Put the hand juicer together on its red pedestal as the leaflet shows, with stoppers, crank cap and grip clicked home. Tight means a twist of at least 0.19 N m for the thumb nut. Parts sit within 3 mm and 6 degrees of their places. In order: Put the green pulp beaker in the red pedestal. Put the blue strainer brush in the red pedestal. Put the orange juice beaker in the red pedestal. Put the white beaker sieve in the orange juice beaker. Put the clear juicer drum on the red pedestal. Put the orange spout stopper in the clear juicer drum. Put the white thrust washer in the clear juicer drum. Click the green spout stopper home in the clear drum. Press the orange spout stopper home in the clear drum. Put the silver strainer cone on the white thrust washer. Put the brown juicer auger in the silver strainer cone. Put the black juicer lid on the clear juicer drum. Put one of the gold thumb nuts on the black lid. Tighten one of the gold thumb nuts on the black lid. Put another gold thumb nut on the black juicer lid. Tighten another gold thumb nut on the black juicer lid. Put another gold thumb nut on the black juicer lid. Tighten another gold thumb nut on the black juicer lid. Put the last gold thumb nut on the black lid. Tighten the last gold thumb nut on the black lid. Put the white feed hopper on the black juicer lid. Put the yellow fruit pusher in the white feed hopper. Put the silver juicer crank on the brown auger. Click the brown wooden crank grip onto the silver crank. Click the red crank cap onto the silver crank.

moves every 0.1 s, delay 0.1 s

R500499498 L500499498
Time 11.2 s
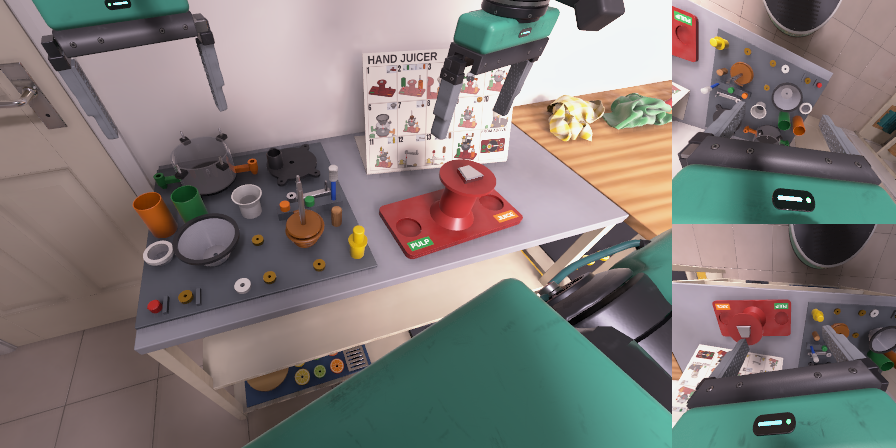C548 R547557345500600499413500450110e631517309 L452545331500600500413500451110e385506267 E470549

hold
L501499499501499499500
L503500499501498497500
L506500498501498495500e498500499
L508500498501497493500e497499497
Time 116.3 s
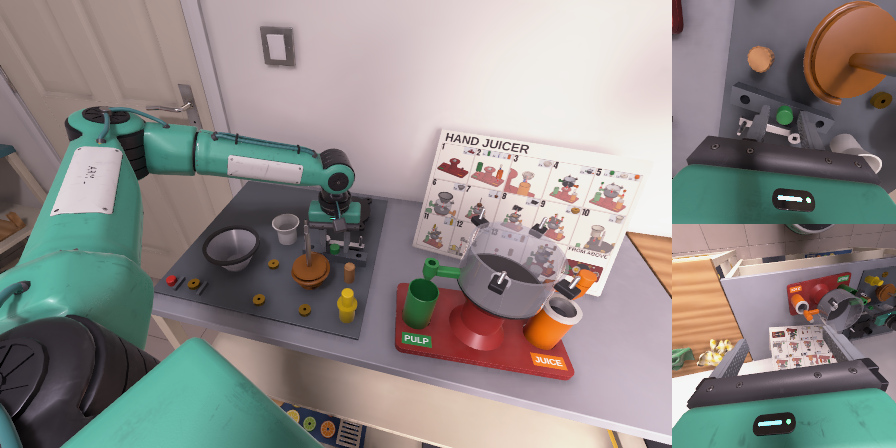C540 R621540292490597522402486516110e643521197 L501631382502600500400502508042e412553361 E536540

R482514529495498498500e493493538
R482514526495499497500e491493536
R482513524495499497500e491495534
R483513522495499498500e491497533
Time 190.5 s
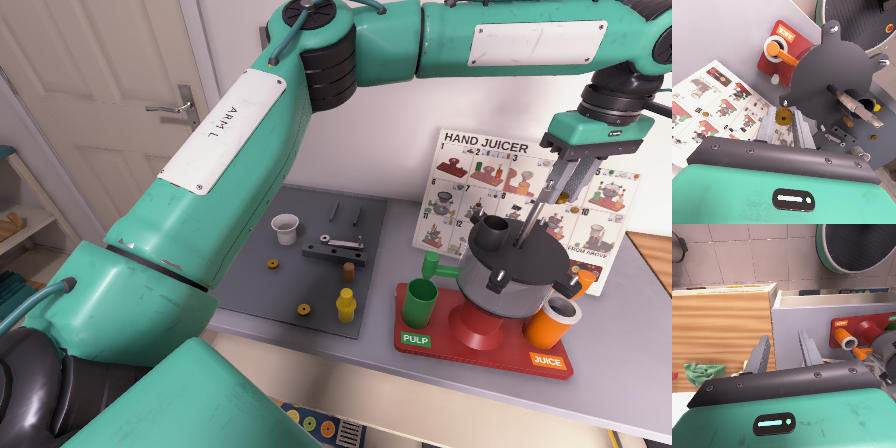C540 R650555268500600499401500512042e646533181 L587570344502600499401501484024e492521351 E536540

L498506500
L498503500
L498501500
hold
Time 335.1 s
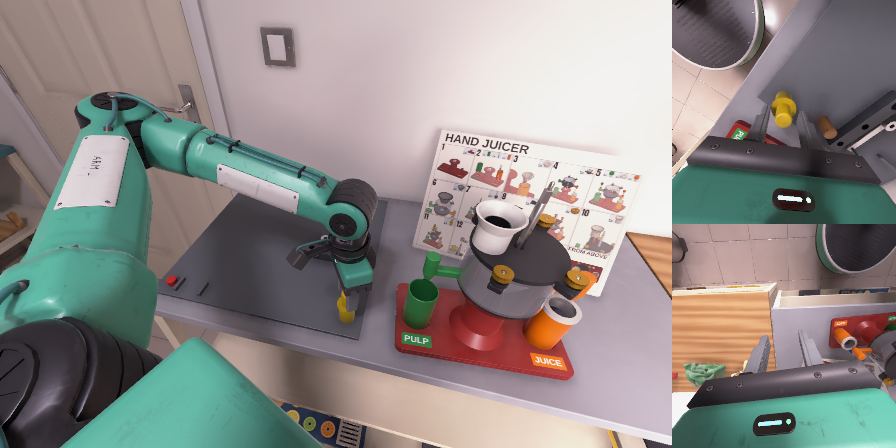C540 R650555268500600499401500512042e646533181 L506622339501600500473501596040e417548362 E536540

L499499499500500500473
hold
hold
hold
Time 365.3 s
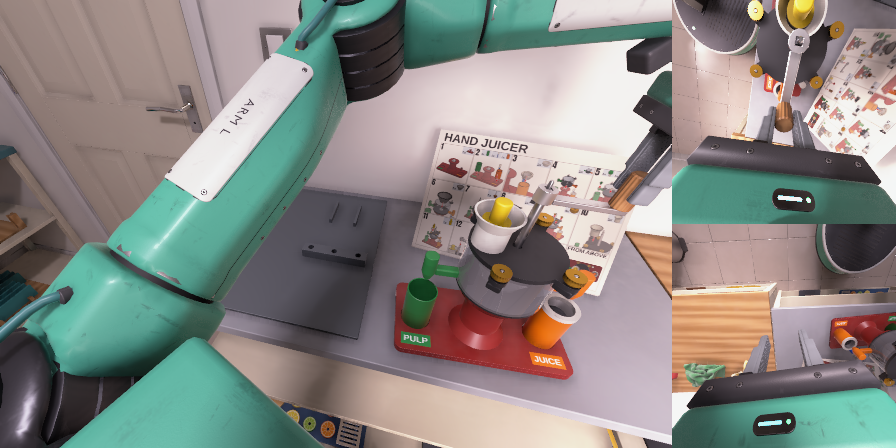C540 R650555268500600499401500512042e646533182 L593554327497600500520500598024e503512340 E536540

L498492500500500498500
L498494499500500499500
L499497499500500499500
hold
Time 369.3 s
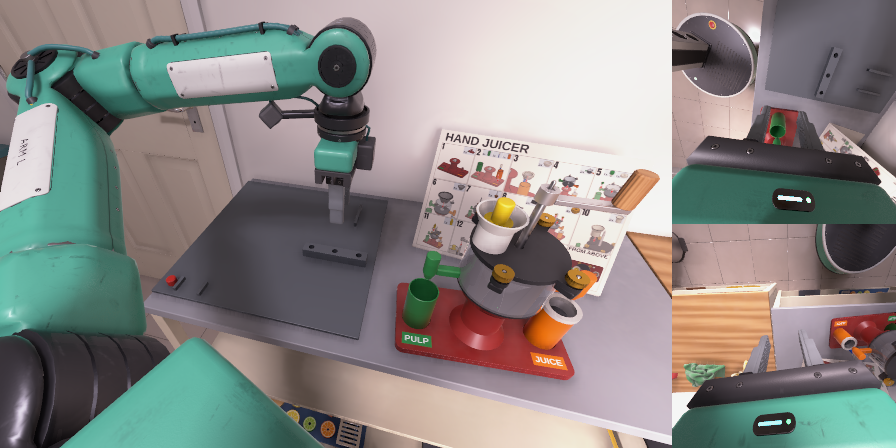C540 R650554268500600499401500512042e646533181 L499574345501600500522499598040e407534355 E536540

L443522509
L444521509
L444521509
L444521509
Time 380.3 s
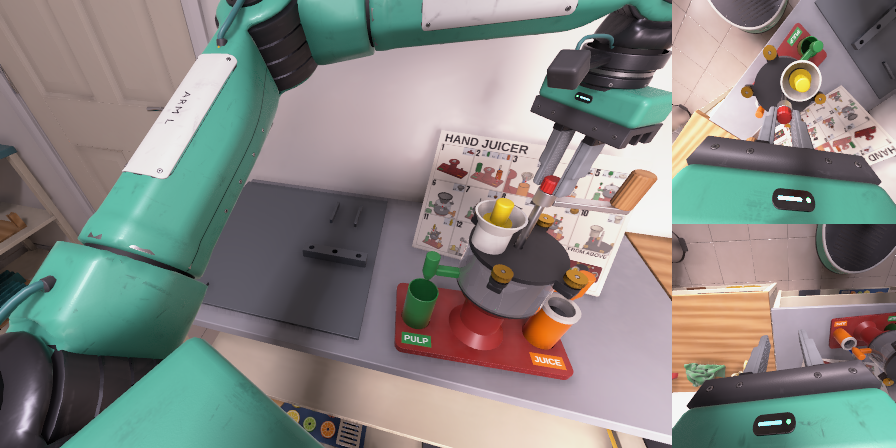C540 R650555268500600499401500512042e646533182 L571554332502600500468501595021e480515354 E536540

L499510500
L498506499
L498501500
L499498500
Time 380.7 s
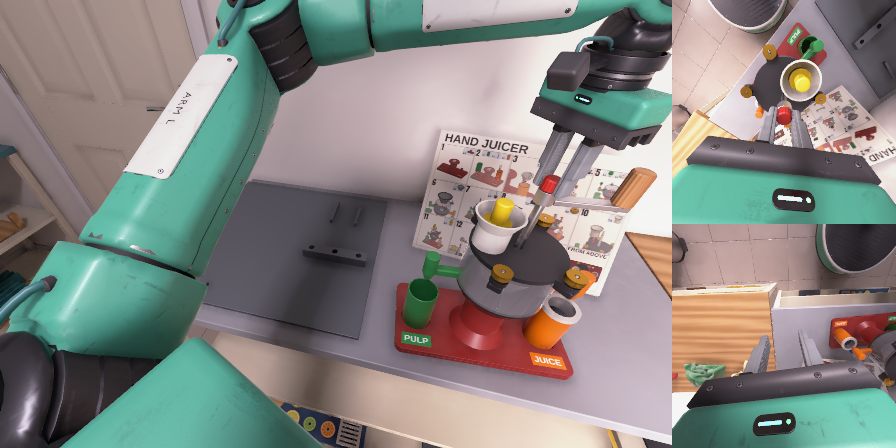C540 R650555268500600499401500512042e646533182 L571554332502600500468501595021e480515353 E536540

L499495499
L498493499
L497493499
hold
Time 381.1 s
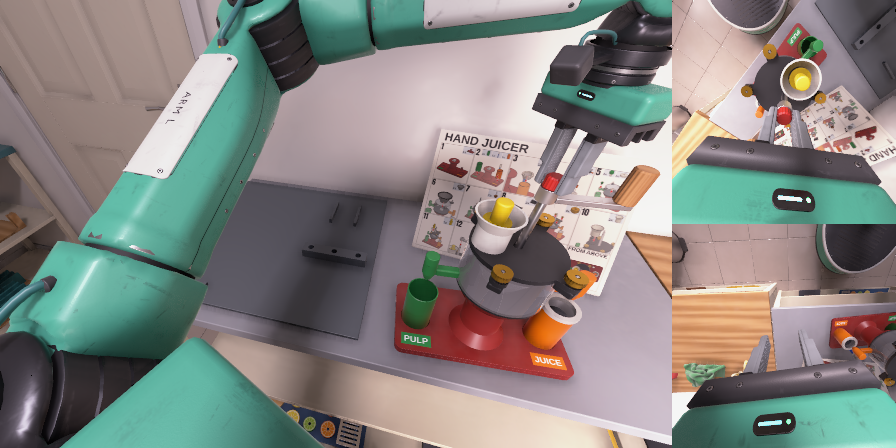C540 R650555268500600499401500512042e646533181 L571553331501600499468501595021e480514353 E536540

hold
hold
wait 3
L499499499
L499502499
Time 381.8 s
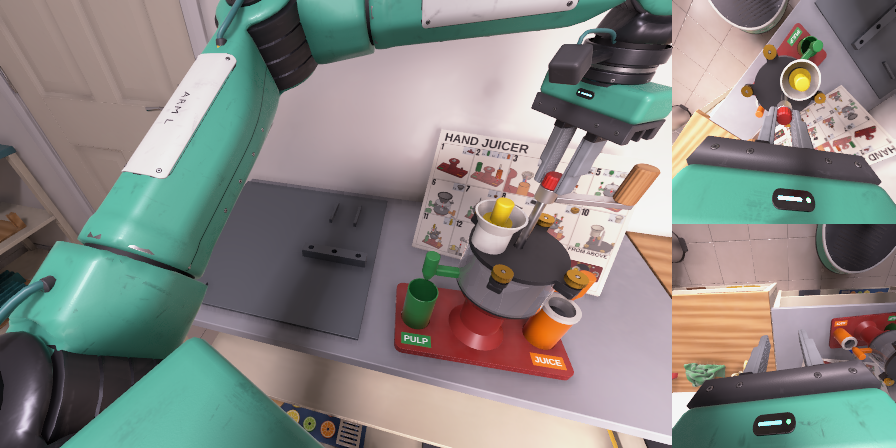C540 R650555268500600499401500512042e646533181 L571553331502600499468501595021e480514353 E536540

L498502500
L498501500
hold
hold
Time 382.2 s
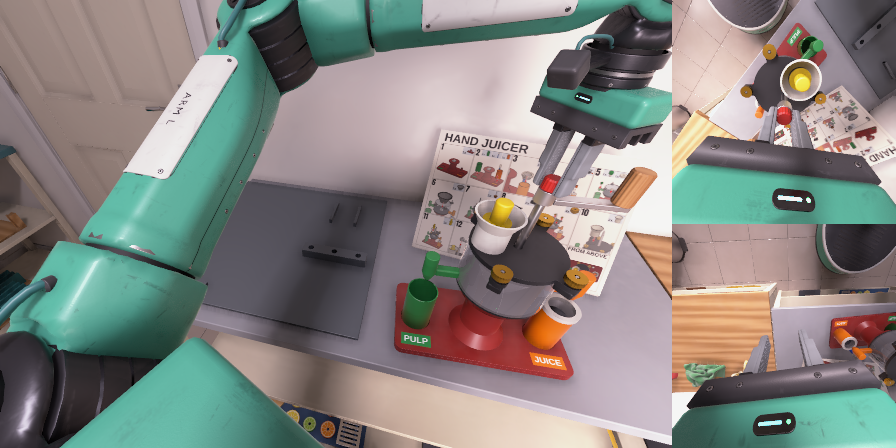C540 R650555268500600499401500512042e646533181 L571554332501600499468501595021e480515353 E536540

L498499499500500500539
hold
hold
hold
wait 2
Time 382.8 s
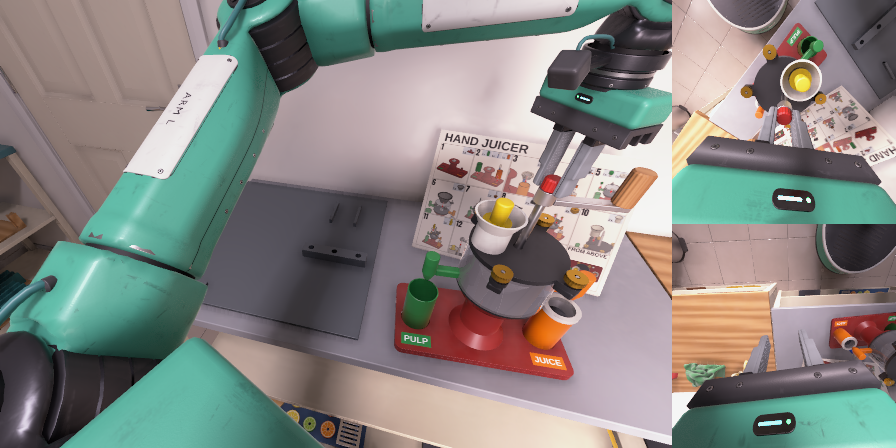C540 R650555268500600499401500512042e646533181 L571554331502600499468501595033e480515353 E536540

hold
hold
L499494500
L498485500
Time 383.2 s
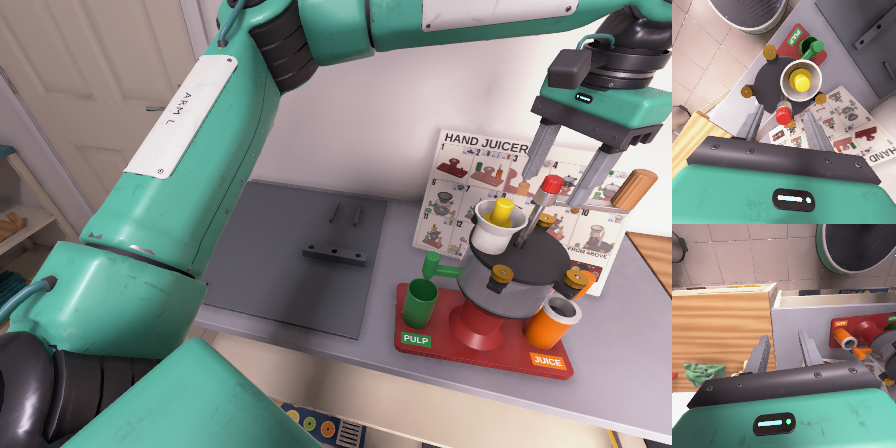C540 R650555268500600499401500512042e646533181 L571554331501600499468501595060e480515353 E536540

L491477496
L480474490e486487497
L467476483e476486499
L456480477e469489501
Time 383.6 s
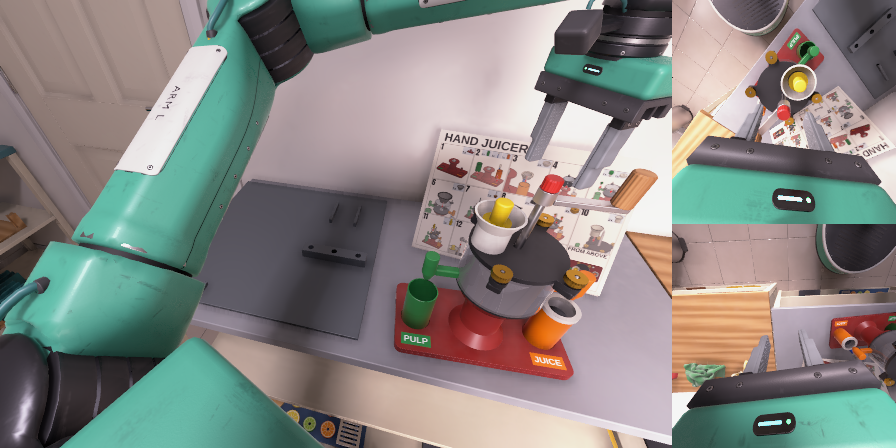C540 R650555268500600499401500512042e646533181 L565545329502600499468501595060e474509352 E536540

L454485476e468492502
L458488478e471494502
L467490482e478496501
L476493487e485498500
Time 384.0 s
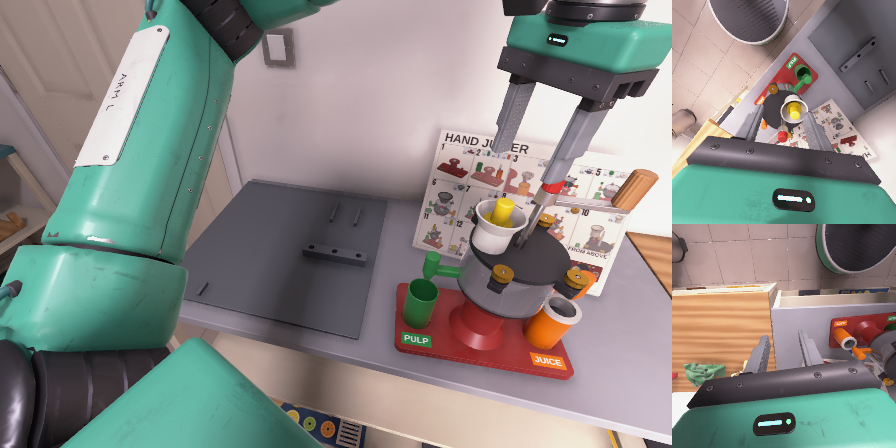C540 R650555268500600499401500512042e646533181 L547539319502600500468501595060e461506353 E536540

L485495492
hold
hold
hold
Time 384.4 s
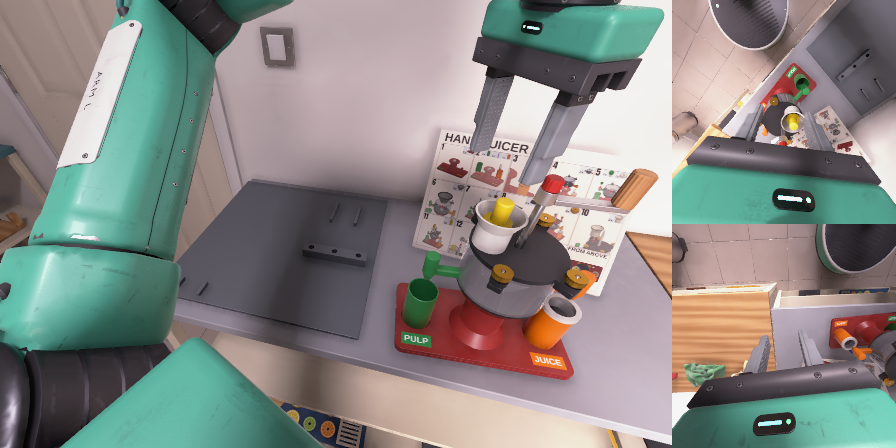C540 R650555268500600499401500512042e646533181 L542537316501600499468501595060e458505352 E536540

hold
hold
hold
hold
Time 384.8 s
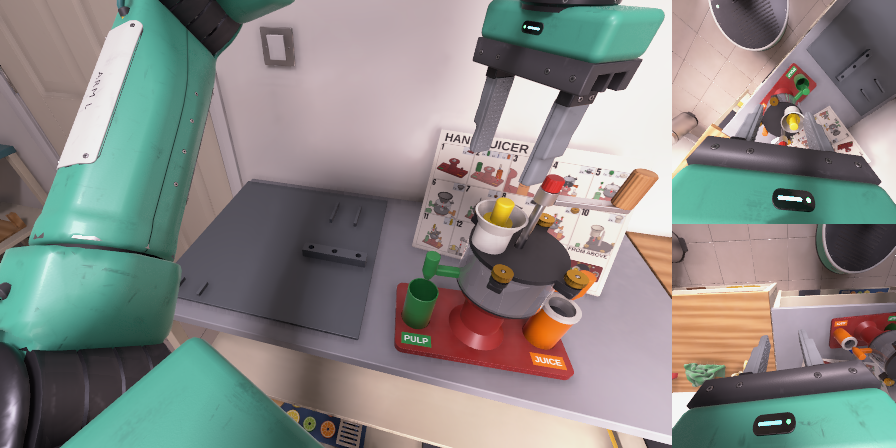C540 R650555268500600499401500512042e646533181 L542537316501600499468501595060e458505352 E536540

hold
hold
hold
hold
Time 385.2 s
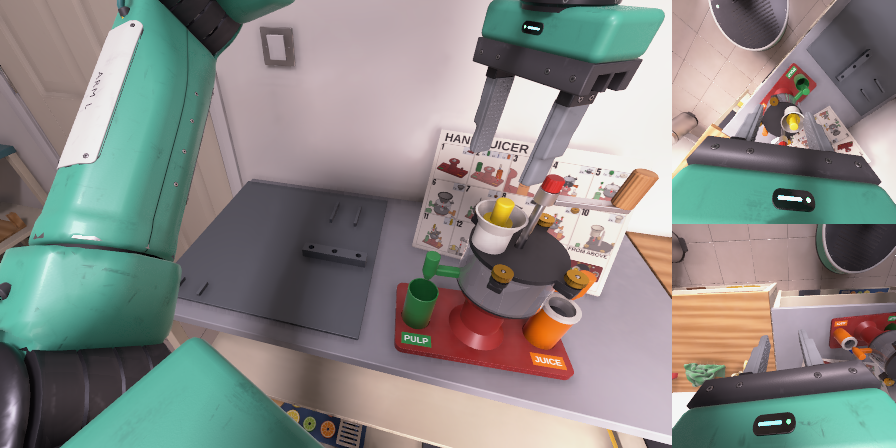C540 R650555268500600499401500512042e646533181 L542537316501600499468501595060e458505352 E536540

done
